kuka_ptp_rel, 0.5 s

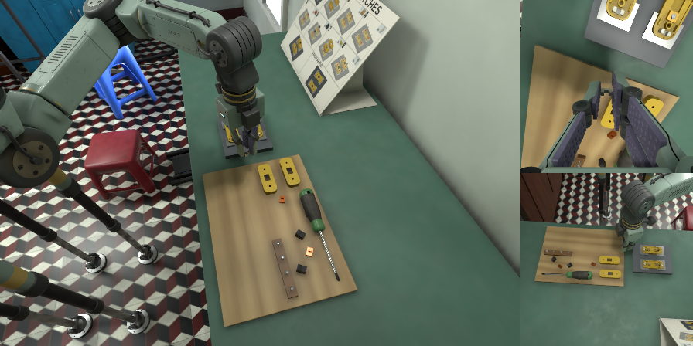R joints -68 103 78 114 -107 -95 13, 653 61 83, 1 0 -100, 88 47 0, 13. Torso joints 546. Camera 651 -358 552, 5 58 -81, 99 -11 -2

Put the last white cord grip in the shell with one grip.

PTP_REL {A1 -14.83, A2 -5.08, A3 -1.51, A4 -1.58, A5 4.34, A6 -3.72, A7 33.13}
GRIP(8.8)
